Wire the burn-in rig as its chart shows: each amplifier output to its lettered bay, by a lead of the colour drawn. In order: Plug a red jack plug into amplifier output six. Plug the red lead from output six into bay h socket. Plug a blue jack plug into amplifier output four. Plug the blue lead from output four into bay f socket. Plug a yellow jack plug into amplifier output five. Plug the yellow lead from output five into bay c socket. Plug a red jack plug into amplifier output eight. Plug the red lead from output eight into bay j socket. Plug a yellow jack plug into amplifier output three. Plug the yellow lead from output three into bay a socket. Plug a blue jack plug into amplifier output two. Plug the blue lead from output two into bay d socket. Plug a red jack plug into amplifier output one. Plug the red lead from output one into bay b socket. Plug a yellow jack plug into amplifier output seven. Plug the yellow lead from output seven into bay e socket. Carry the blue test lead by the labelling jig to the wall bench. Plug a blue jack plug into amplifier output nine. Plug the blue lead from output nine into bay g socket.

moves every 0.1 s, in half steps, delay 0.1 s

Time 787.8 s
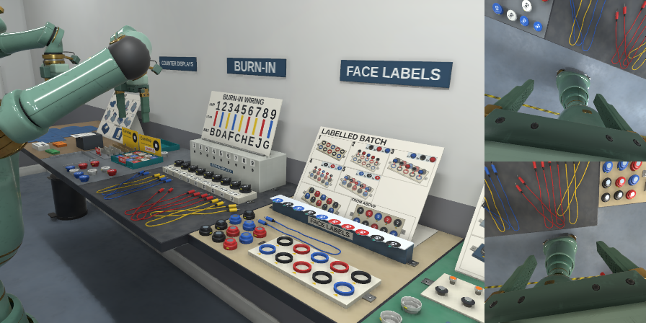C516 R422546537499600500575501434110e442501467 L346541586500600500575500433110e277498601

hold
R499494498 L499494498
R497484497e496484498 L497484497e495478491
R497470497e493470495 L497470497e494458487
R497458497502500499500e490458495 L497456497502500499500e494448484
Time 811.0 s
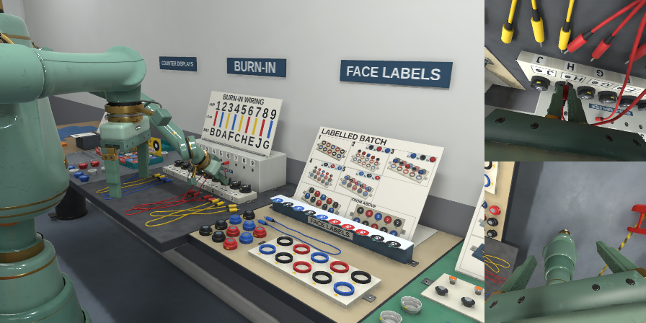C516 R448561430499600501480501402110e413503367 L487615591553570547435498576010e403532580

hold
hold
L500500500
hold
L500504500
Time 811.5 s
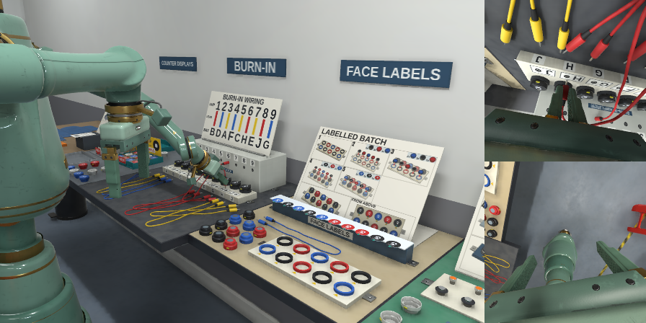C516 R448561430499600501480501402110e413503367 L487615591553570547435498576010e403532581

L499510498
L500516497
L500522500
L499528498
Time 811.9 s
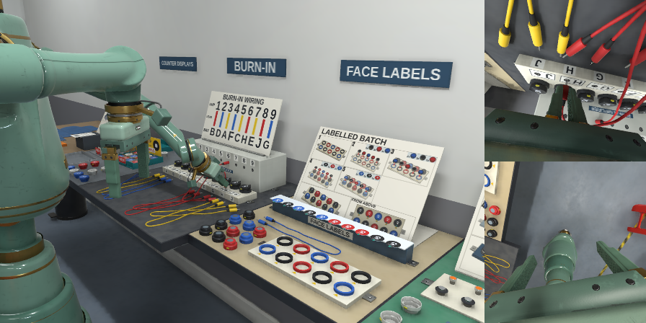C516 R448561430499600501480501402110e413503367 L487618591553570548435498576010e403534578

L497532500
L497532500
L497526500
hold
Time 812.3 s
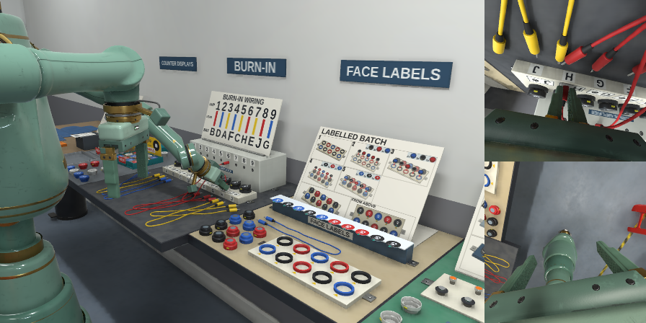C516 R448561430500600501480501402110e413503367 L487620591554568549435498576010e402538574

L496524498495500504500
hold
hold
L496510498
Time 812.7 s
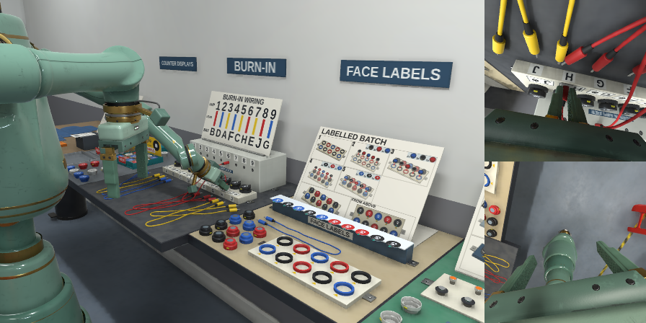C516 R448561430499600501480501402110e413503367 L487620591554568549434498575010e402538574

L496498498
L496496498
hold
hold
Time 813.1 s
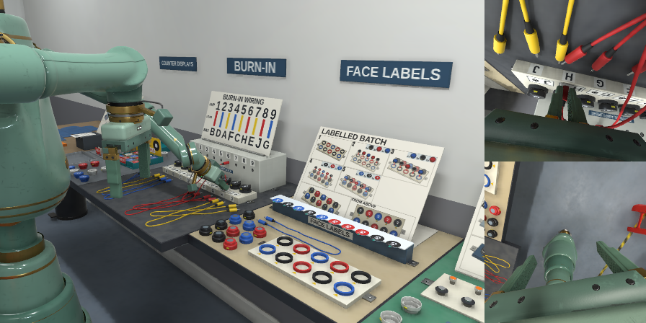C516 R448561430499600501480501402110e413503367 L487620591553570547435499576010e402536576

hold
L496496498500500500510
hold
hold
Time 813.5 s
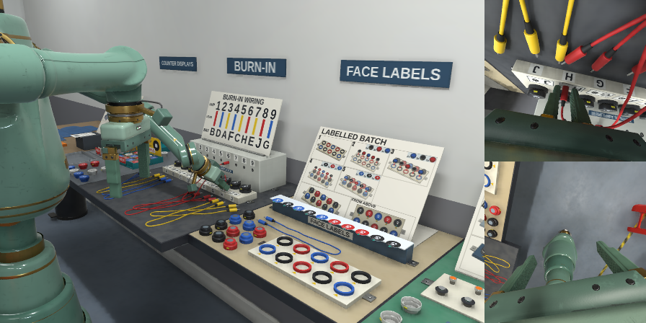C516 R448561430499600501480501402110e413503367 L487620591554570547435499576020e402536577

L500498500
L499498498
L489486491
L480470483
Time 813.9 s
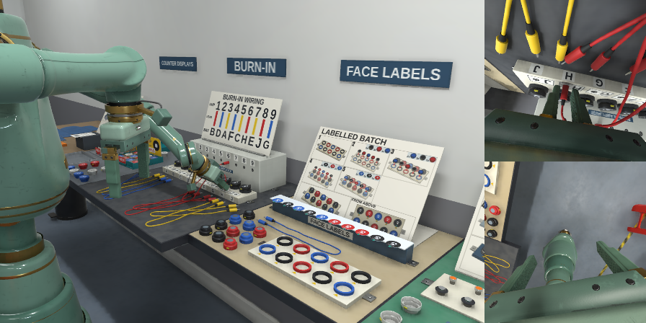C516 R448561430499600501480501402110e413503367 L486619590553570547435499576020e402534579

L476446481e501450547
L477426483e501438550
L485412489e500434545
L495404497
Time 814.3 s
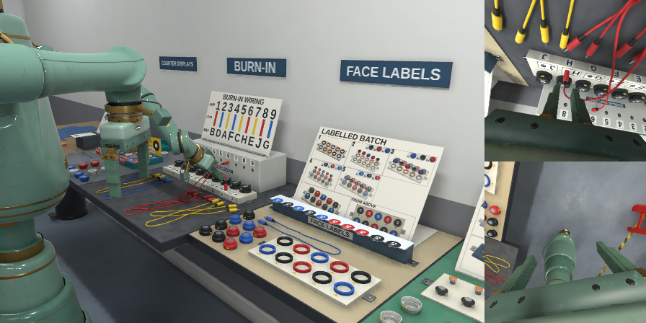C516 R448561430499600501480501402110e413503367 L481601586554570547435499576020e402522590

L500402500497496500500
L500400500492490497500
L498400501481474487500
L494402505469456477500
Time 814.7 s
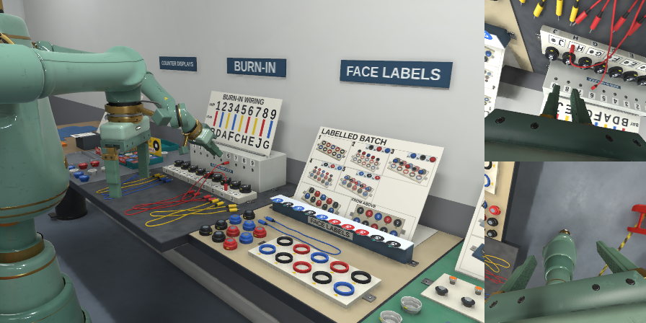C516 R448561430499600501480501402110e413503367 L481582586553571547428508569020e400509597

L479414516454438466500e475460538
L458432528443426459500e461468550
L437462544441418456500
L422486554441416456500
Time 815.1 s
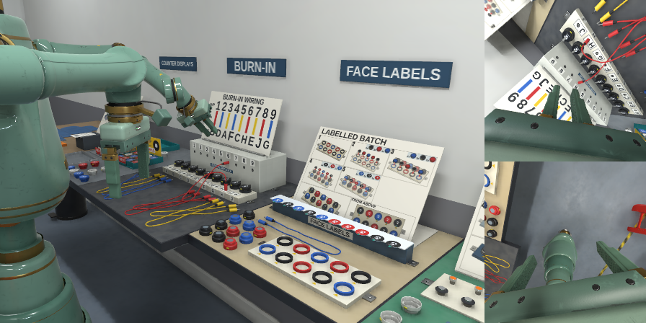C516 R448561430499600501480501402110e413503367 L473567591550574546414550513020e391503608

L417498556444414456500
L415500558445414458500
L415500558445414458500
L415502558445414458500
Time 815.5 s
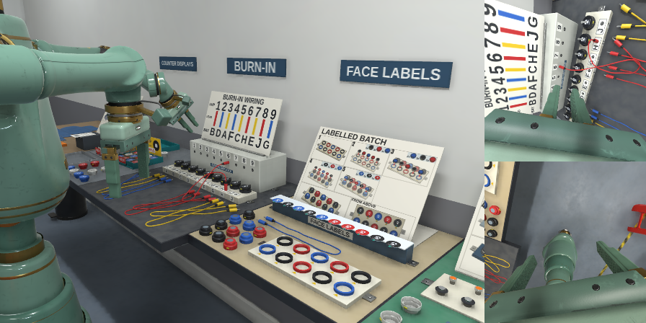C516 R448561430499600501480501402110e413503367 L454567604546577545451564441020e372506621

L416502559448412458500e406504539
L415502558449410459500e406500531
L415500558448410458500e402502524
L417502556450412461500e402500518
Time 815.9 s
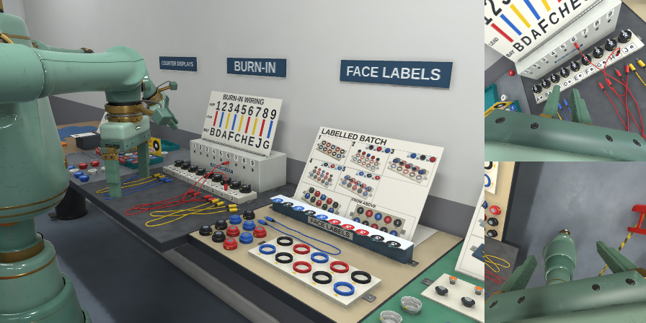C516 R448561430499600501480501402110e413503367 L435567616543579543523537410020e351507628

L421500552457420466500
L433500545465434472500
L455500531477456480500
L476500515488478489500
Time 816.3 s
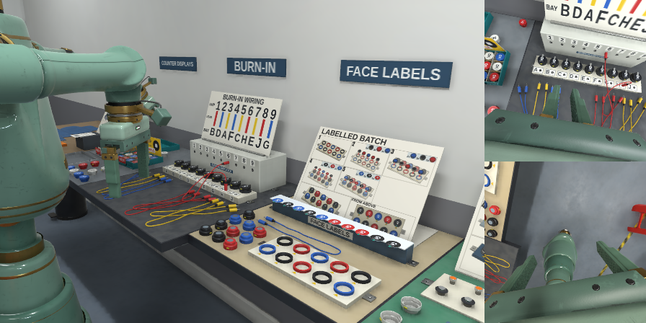C516 R448561430499600501480501402110e413503367 L420567626540582542571502429020e334506629

L490500506495492497500
hold
hold
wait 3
L502498499
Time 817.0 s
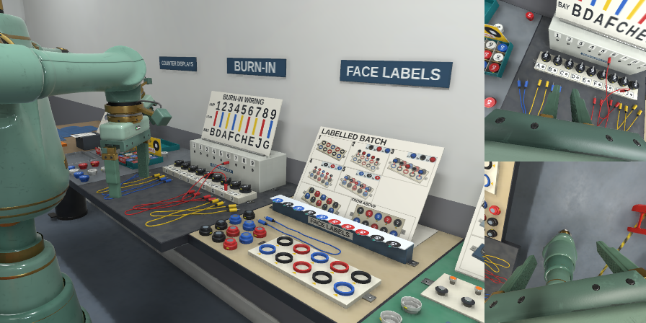C516 R448561430499600501480501402110e413503367 L420567627539582542572501431020e332506629

hold
hold
hold
R500502500 L499504498
R500514500e501510502 L500516500e500522500
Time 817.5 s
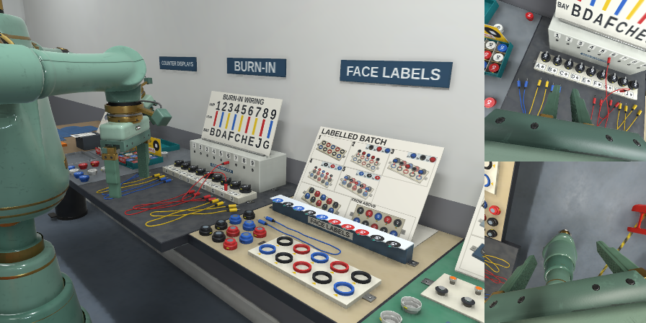C516 R448561430499600501480501402110e413503367 L420567627539582542572501431020e333506629

R500528500e503524500 L500530500e500544500
R500540500e503534500 L500542500e500554500
R500544500e503534500 L500544500e501552502
R500540500500500500500e503532500 L498540501e501546502
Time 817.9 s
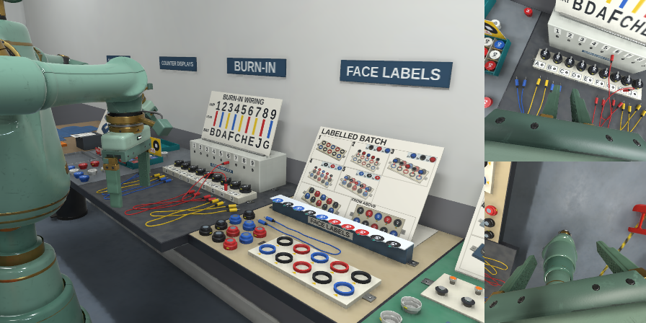C516 R448568431499600501480500402110e413509367 L420575626539582542572501431020e332517629

R499534498e503530500 L498534501500500500500e501542502
R499532498e500528500 L500532500e503540503
R500534500e503530500 L499534498e503540503
R500540500e503536500 L499540498e503546503
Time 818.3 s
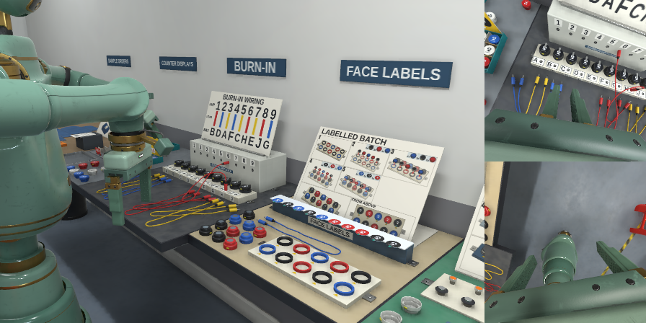C516 R448578430499600501480500402110e414516367 L420584626539582542572501431020e332526629

R500542500e503538500 L500542500e501550502
R500540500e501532502 L500540500e501546502
R499536498e501528502 L498536501e501542502
R497536500e500526500 L498536501e500542503
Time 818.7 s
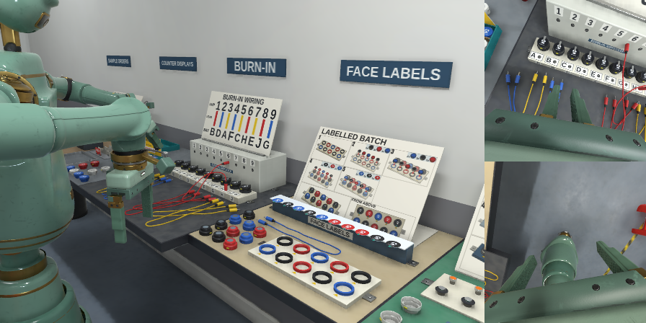C516 R449586431499600501480500402110e414524367 L420592627539582542572501431020e332536630

R497534500e500526500 L500532500e500544503
R500522500e498518501 L500520500e500538503
R500508500e498500501 Le497524500
hold
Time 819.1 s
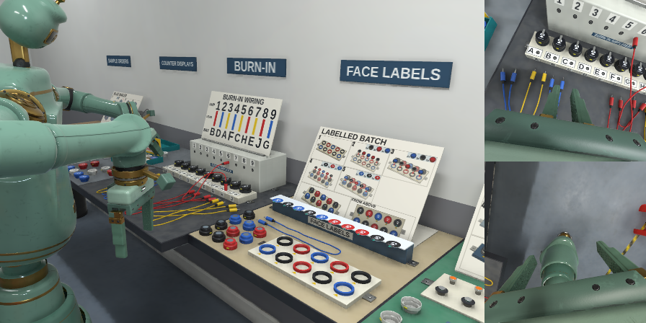C516 R448592431499600501480500402110e414527367 L420598627539582542572501431020e332544630

hold
hold
hold
R500500500 L507514508505498496500
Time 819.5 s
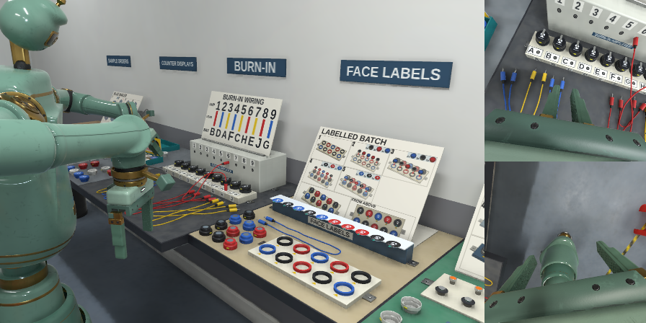C516 R448592430499600501480501402110e414527367 L420598627539582542572501431020e332544630

L514528517509498492500
L522550523514500488500
L526570527517500483500
L520578520514500485500
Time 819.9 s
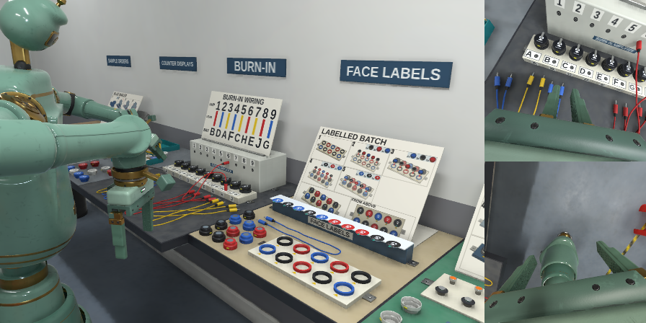C516 R448592430499600501480501402110e414527367 L424606631544576548573502431020e334551629

L508572509509500492500
L501550502e512522495
L499528498
hold
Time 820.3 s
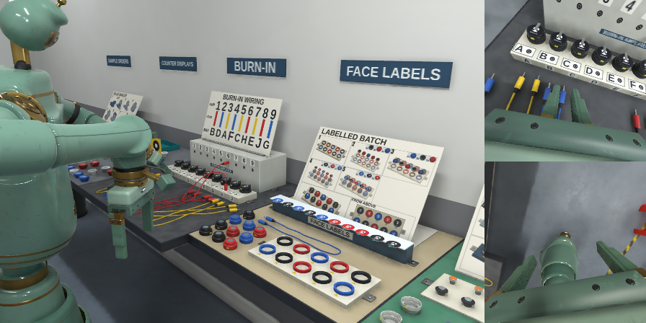C516 R448592430499600501480501402110e414527367 L426620633548570553573502431020e336556628

L499502498
hold
hold
L500516500
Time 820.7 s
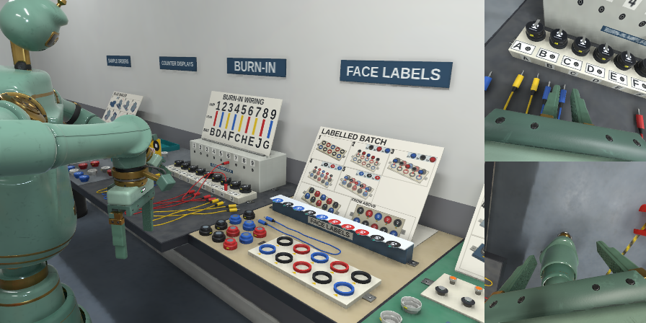C516 R448592430499600501480500402110e414527367 L426620633548570553573502431020e336556628

L500530500
L498530501
L498524501
L500518500
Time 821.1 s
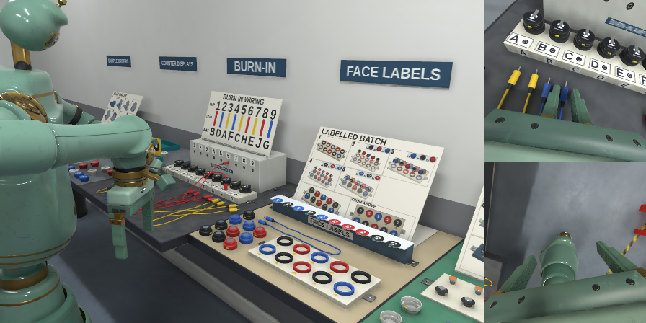C516 R448592430499600501480500402110e414527367 L426626633548570553573502431020e337559627

L500510497500502500479
hold
hold
L498506501
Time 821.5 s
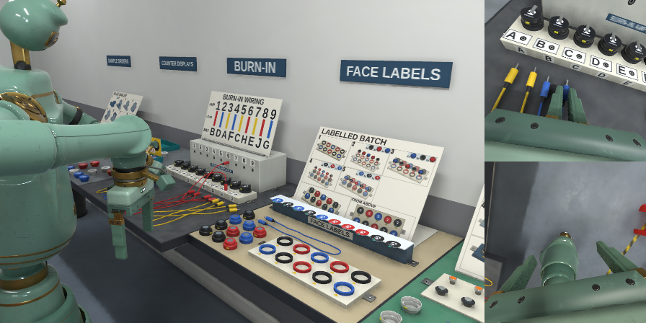C516 R448592430499600501480501402110e414527367 L426627633549570552572501431011e337560627

L498502501
L498486501
L500462503
L515426505
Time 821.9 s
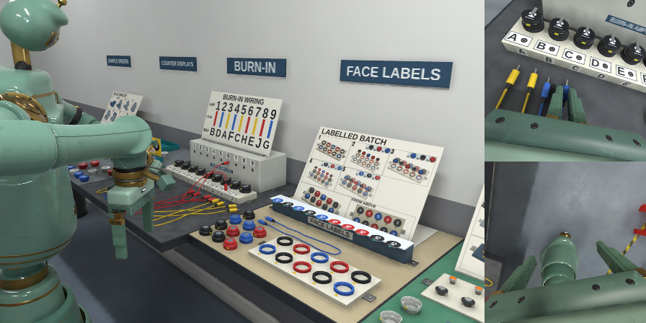C516 R448592431499600501480500402110e414527367 L426624633548570552572502431011e337558628

L536402508500502500500
L570404516500508500500
L598420524500512500500e559500501
L611452528500510500500e580514494
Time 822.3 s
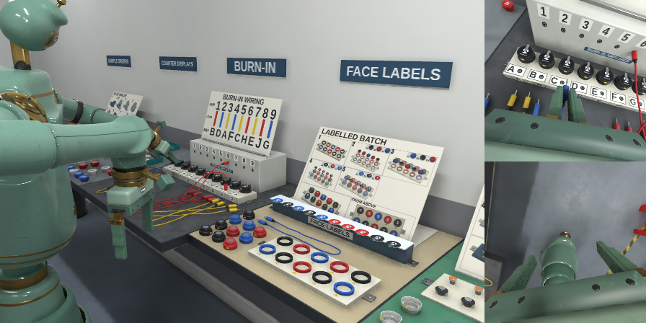C516 R448592430499600501480500402110e414527367 L444603638551571549568502427010e344555629

L613480529500506497500
L599500526500504497500
L578514520
L547528515
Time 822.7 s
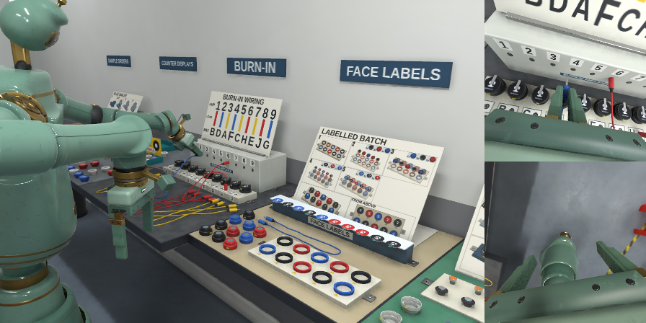C516 R448592431499600501480500402110e414527367 L462603642552571547566501425010e362560625

L523534512
L509524508
L504510505
hold
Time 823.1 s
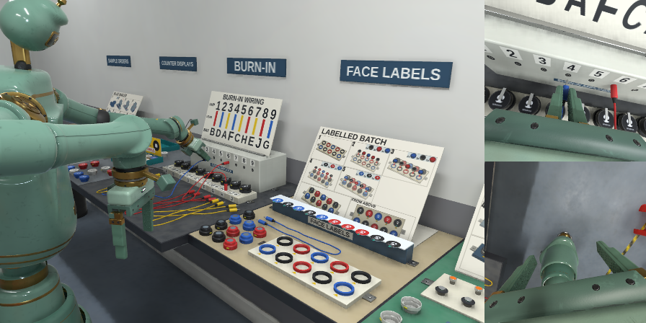C516 R448592431499600501480500402110e414527367 L466608644553570548566501425010e365563623

hold
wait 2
L503498503
L507498505
L508498506
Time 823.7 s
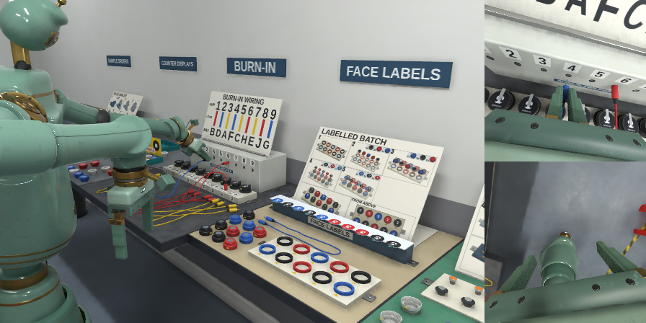C516 R448592430499600501480500402110e414527367 L467608645553570548566501425010e366563623

L509498508
L509498508
L509498508
hold
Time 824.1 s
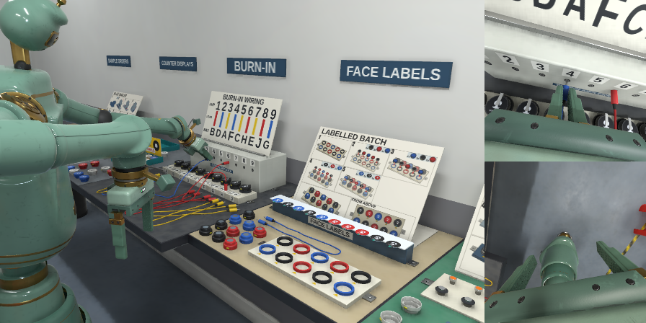C516 R448592430499600501480501402110e414527367 L468608646553570548566501425010e368563622

hold
hold
L508502509
L516502515
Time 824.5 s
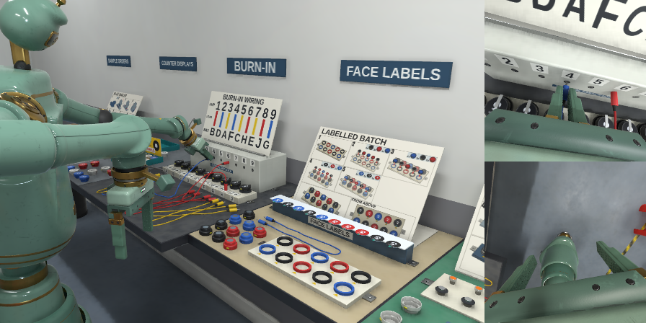C516 R448592430499600501480501402110e414527367 L469608647553570547566501425011e368563622

L517500517
L520500520
L516502515
hold
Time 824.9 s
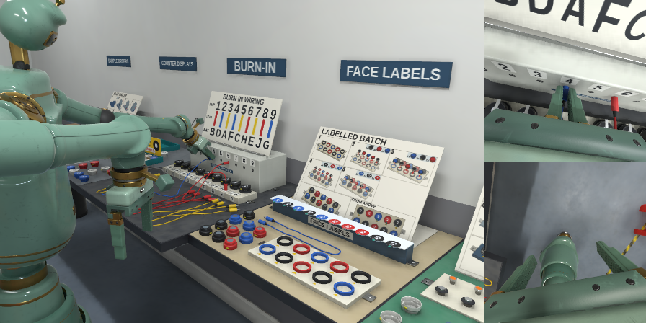C516 R448592430499600501480501402110e414527367 L470608648552572547566501425011e371563621

hold
hold
L505500506
L497500500
L496500498
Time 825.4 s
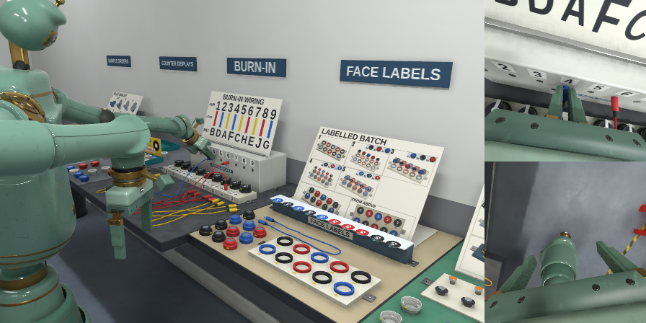C516 R448592430499600501480501402110e414527367 L470608648552571547566502425010e370563622

hold
hold
hold
L499500498500500500510
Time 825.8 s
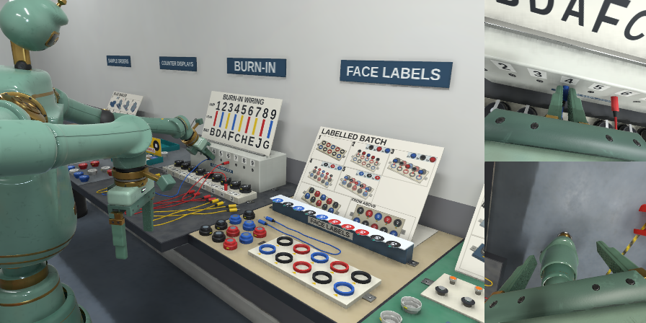C516 R448592431499600501480500402110e414527367 L470608648553570548566501425010e369563622

hold
hold
hold
L497496497
L488484489
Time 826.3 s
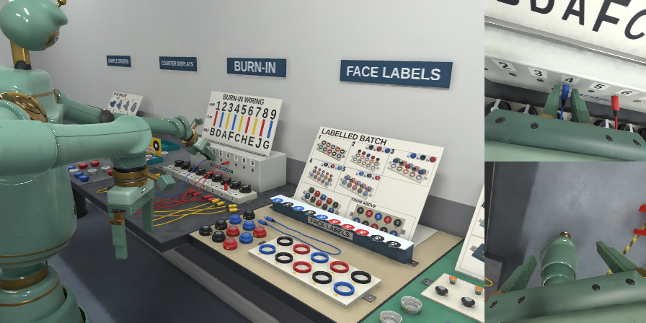C516 R448592430499600501480500402110e414527367 L470608648553570548566501425020e369563622

L477470480500500503500
L468460475498498504500e478478517
L461458473495498504500
L446470478494496505500
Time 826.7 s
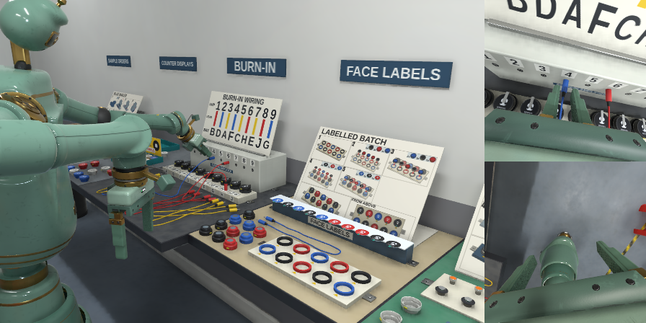C516 R448592430499600501480500402110e414527367 L463600642551572547567501425020e364559625

L432486482492496507500
L408496482494496508500
L388498481494496508500
L378500478491496508500
